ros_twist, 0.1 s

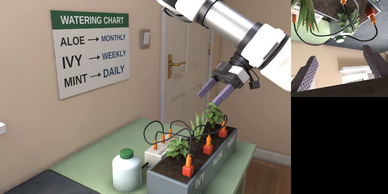R 510 -166 266, 46 56 -69, -76 65 1, 80. Base. Camera 275 575 492, 51 -81 -29, -85 -53 0

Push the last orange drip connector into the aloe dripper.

finished: true
